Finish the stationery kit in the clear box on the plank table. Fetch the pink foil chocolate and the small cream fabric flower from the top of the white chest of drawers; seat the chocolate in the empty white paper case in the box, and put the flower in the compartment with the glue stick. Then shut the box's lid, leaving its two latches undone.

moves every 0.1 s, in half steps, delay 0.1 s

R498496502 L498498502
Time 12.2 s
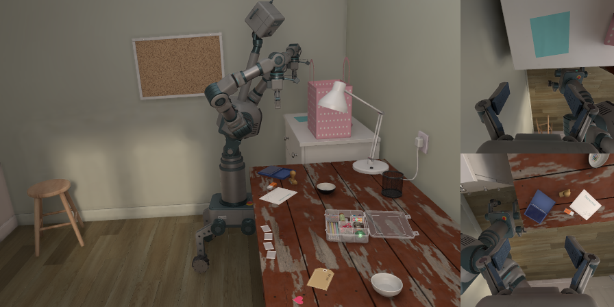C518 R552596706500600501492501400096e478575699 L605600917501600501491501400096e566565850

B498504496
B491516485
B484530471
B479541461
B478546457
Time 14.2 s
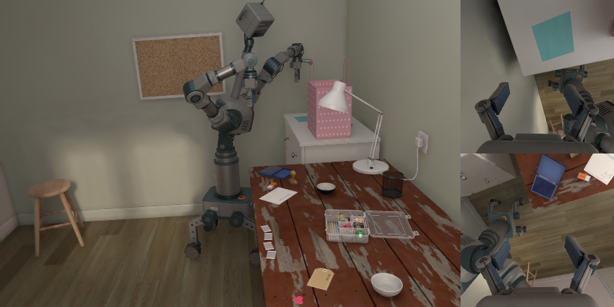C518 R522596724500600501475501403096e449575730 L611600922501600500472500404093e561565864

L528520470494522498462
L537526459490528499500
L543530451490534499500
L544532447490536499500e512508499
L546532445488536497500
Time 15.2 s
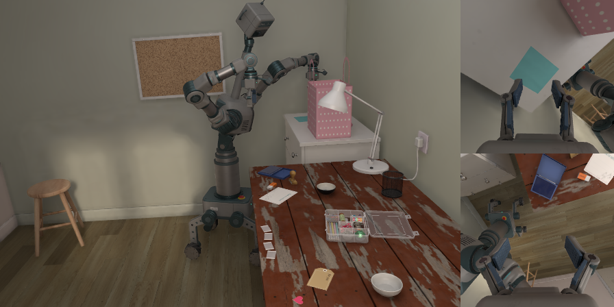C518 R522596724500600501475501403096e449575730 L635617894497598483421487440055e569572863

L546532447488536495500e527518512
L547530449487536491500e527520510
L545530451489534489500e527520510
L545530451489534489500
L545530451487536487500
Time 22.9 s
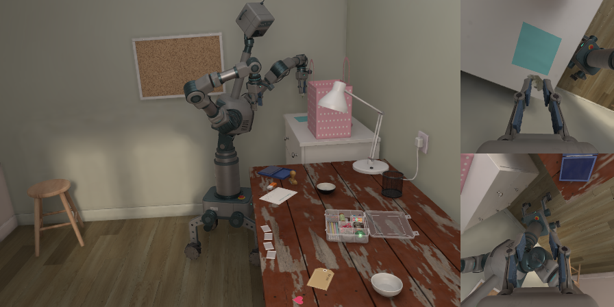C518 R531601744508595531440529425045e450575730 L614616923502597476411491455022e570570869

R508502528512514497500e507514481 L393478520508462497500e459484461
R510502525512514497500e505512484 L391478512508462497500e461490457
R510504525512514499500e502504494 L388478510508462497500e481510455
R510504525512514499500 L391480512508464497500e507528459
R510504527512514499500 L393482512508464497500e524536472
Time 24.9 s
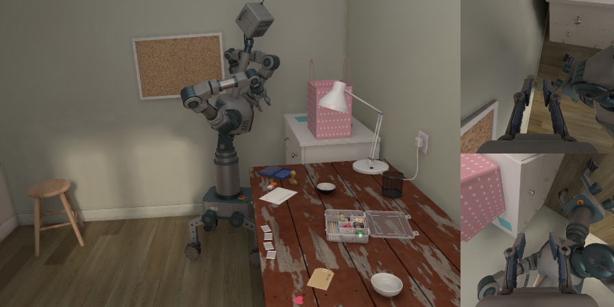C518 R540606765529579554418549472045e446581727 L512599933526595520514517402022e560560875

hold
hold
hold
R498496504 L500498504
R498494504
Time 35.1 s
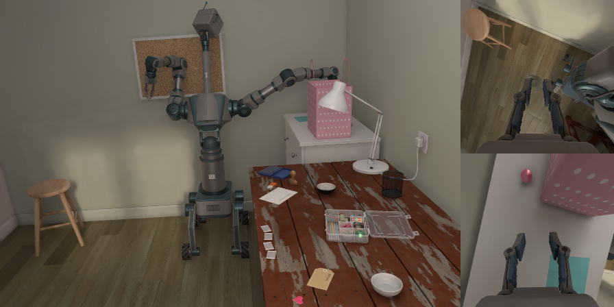C518 R664636868498588453403487479045e587587872 L363599876475595520592517535022e408561936

R536512417482526479500
R534514419483522483500
R531514424487516487500
R527514430491510491500
R522514440495506492500
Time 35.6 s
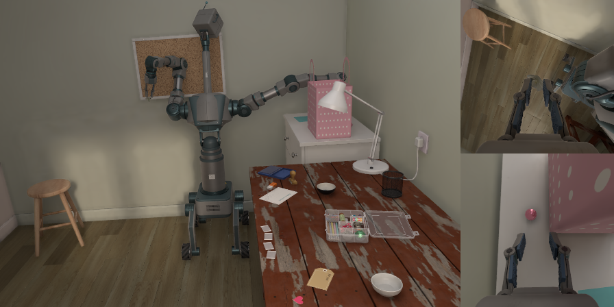C518 R673641848500582443400498498045e593598872 L363599876475595520592517535022e408561936

R515512455
R508506469498500498500
R503502484
hold
hold
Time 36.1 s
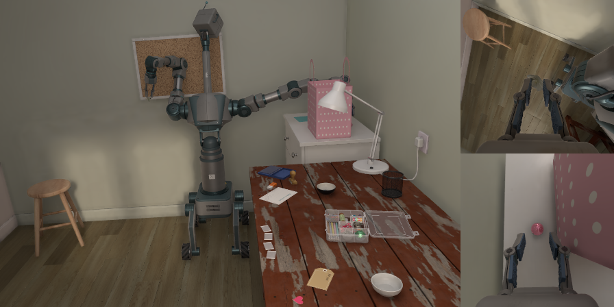C518 R676643841500581442400500499045e595605872 L363599876475595520592517535022e408561936

hold
hold
hold
R494496500
hold
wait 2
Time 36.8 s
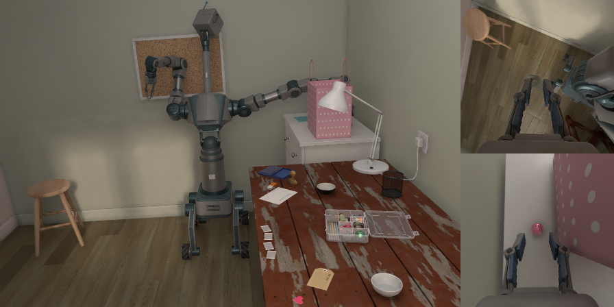C518 R676643841501581442400500499045e595604871 L363599876475595520592517535022e408561936

R495506492
R495516488
R497526484
R497530480
R497530480
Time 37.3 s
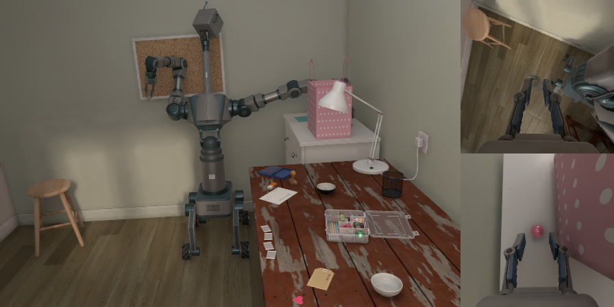C518 R676649838501581442400500499045e595605869 L363599876475595520592517535022e408561936

R497524480
R497522482
R497518484
R497512488
R497506492
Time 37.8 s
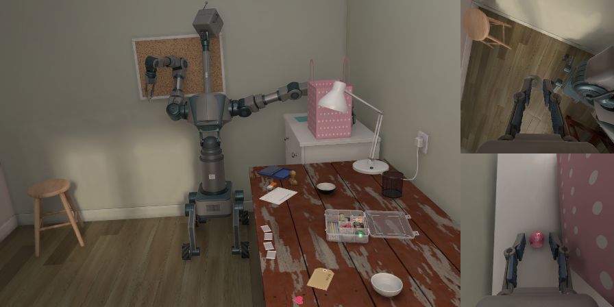C518 R676655834501581442400500499045e595607866 L363599876475595520592517535022e408561936

hold
R496498498
R496498498500500500483
hold
hold
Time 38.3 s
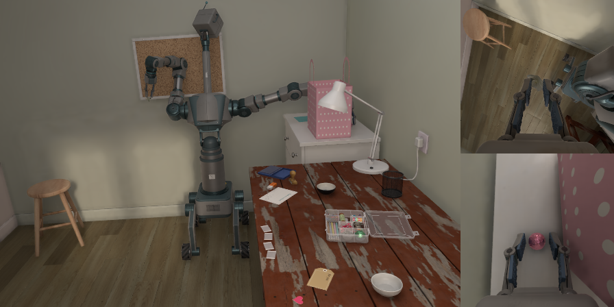C518 R676656833501581442400500499034e595607866 L363599876475595520592517535022e408561936

hold
hold
hold
R496496498500500500495
hold
R498494498
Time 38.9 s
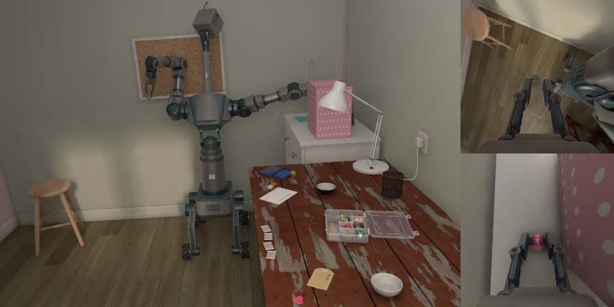C518 R676656833501581442400500499031e595607866 L363599876475595520592517535022e408561936

R498492500
R496490502
R496482502
R496470504
R497456512
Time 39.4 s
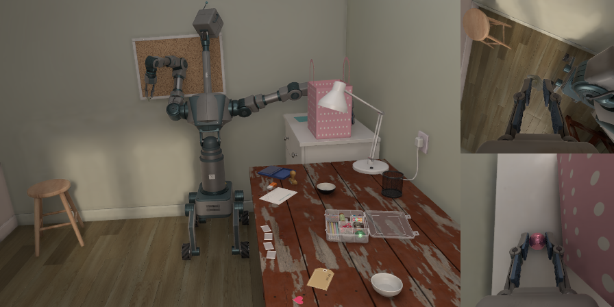C518 R676653834501581442400500499031e595606867 L363599876475595520592517535022e408561936

R495448516
R495464508
R496484500
hold
hold
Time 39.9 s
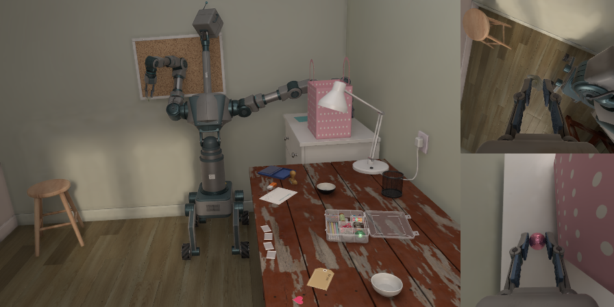C518 R676645836500581442400500499031e595606869 L363599876475595520592517535022e408561936

R495490516
R492482535
R488474553502498500500
R481470568506494502500
R465468573510490505500
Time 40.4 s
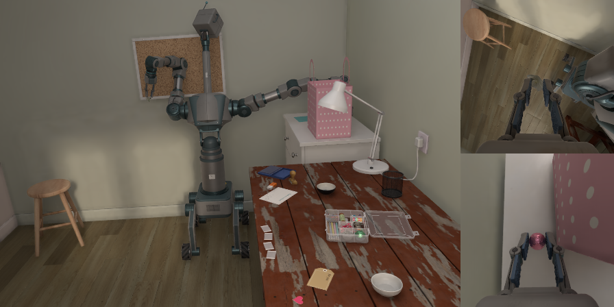C518 R674641848501582443400499497031e593598872 L363599876474595520592517535022e408561936

R451472574515484509500
R439476568521480511500
R430478565525478514500
R426480563525476514500
R424482563525474514500
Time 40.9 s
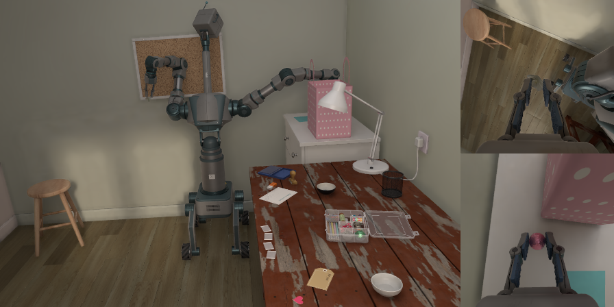C518 R661636865502590456402492480031e580580865 L363599876474595520592517535022e408561936

R424482563527474516500
R426482563527476516500
R426482563525476516500
R424484563525474516500e485504457
R422486564525474516500e494520448
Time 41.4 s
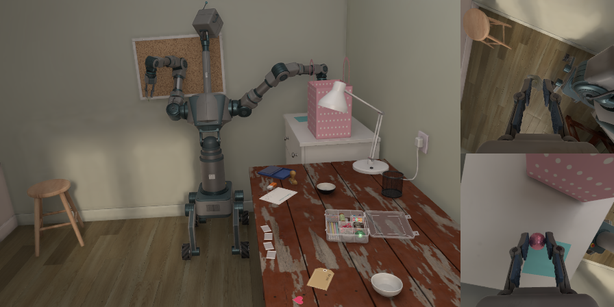C518 R641632883498597477412487455031e571574853 L363599876475595520592517535022e408561936

R422492562525474516500e502532448
R418500560525474516500e507538453
R414506562525474516500e507540459
R412508562525474516500e517552463
R410508562525474516500e520552469
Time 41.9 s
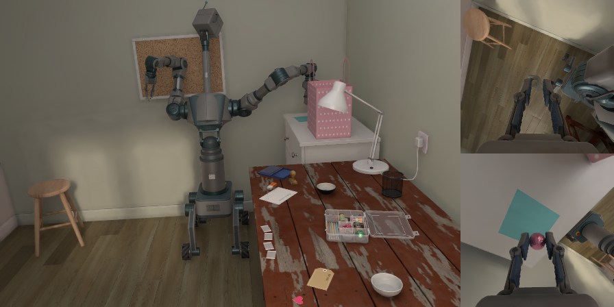C518 R619632901488599497427489432031e572584841 L363599876475595520592517535022e408561936

R412510560525474516500
R410510560525474516500
R410508562525474516500
R412508560525474516500
R418508556523474514500
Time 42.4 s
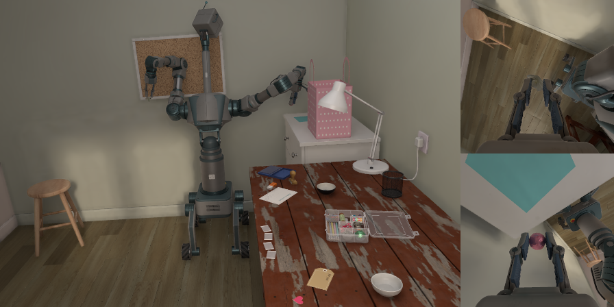C518 R595635917473596513447497415031e576593837 L363599876475595520592517535022e408561936

R425508551521478513500
R441504540517482511500
R458502527513488509500
R475500514508494505500
hold
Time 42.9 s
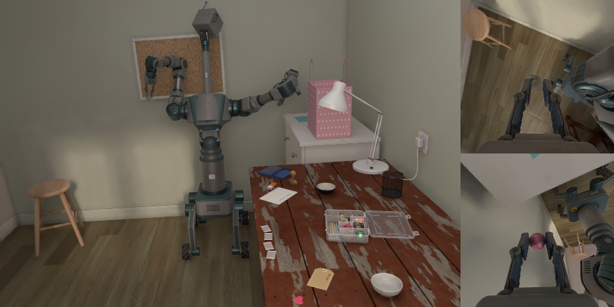C518 R580638928462590521461505408031e580599839 L363599876475595520592517535022e408561936

hold
hold
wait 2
R502496500
hold
hold
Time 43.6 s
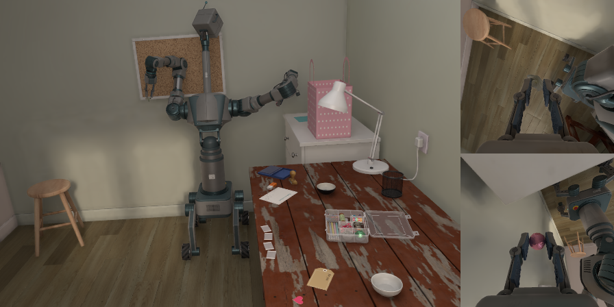C518 R580638929461590522461506408031e580599839 L363599876475595520592517535022e408561936

hold
B497502498
B488510494
B475520488
B465528482
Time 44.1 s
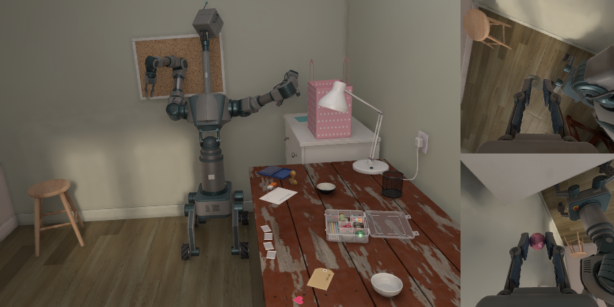C518 R578639922461589522460505409031e576599831 L361598874474595520593518533022e405561931

B460533479
B461533480
B466527483
B476518487
B488508493
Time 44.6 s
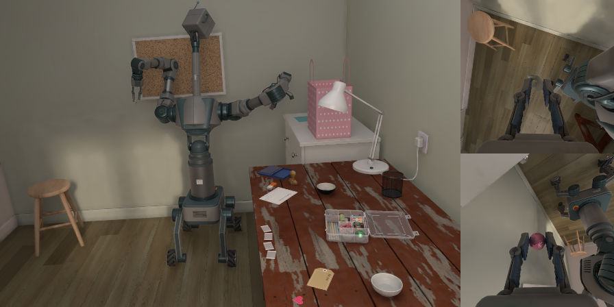C518 R563637896464590525454507411031e556599806 L342600862477595522595516527022e393561917

B492501493
B484500485
B471504472
B458508461
B448510452
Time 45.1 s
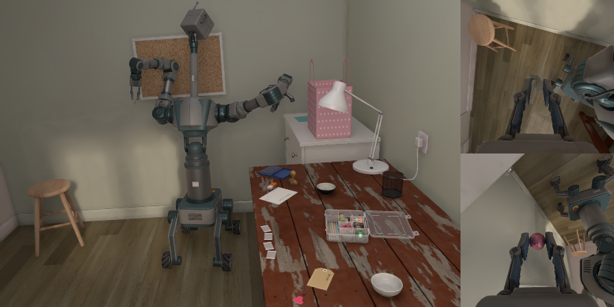C518 R566638878465589527448505415031e550599784 L343598858477595523596518521022e397561908

B442511445
B440511442
B440511443
B445509447
B452507454
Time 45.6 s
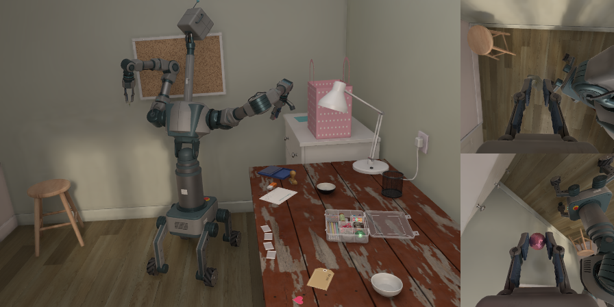C518 R556637814472589535430506429031e524599731 L335599845484595528598517499022e399561885

B462506464
B474504475
B489502488
B496497493
B493490487
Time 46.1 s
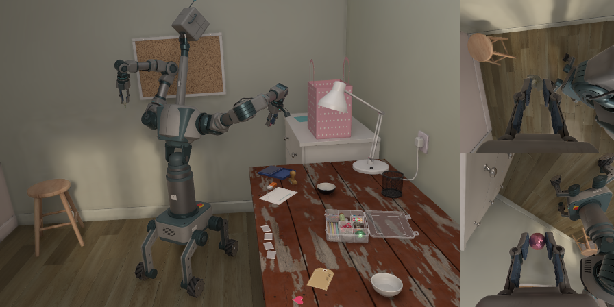C518 R550637793475589537425507435031e512599712 L332599842486595529598517491022e401561875

B486482476
B478475465
B471468455
B466463446
B461458438
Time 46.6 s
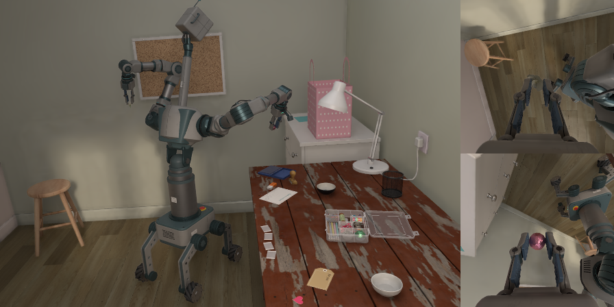C518 R555637761480590539417506444031e505599680 L345599836490595530596517479022e419561857

B458456433
R496496496 B455454429
B453452426
B453452426
B454453428
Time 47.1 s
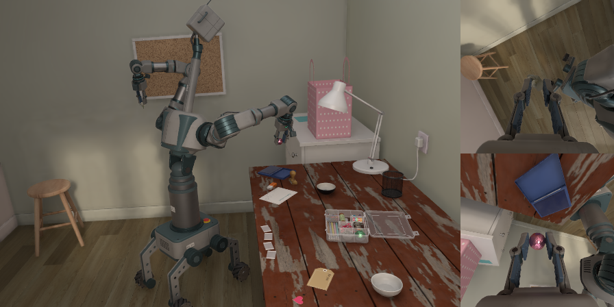C518 R551638690491589544405506468031e480599624 L368599818498595532587517454022e445561818

B457455432
B460458437
B465463444
B470468452
B477474461
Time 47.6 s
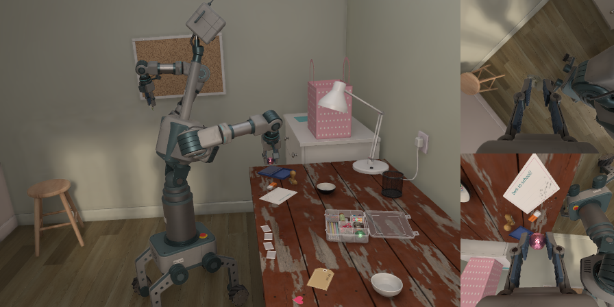C518 R531638628502589545401506491031e448599584 L383599796506595532574518435022e458561782

B483481472
B490489483
B497495493
B502495495
B504489489
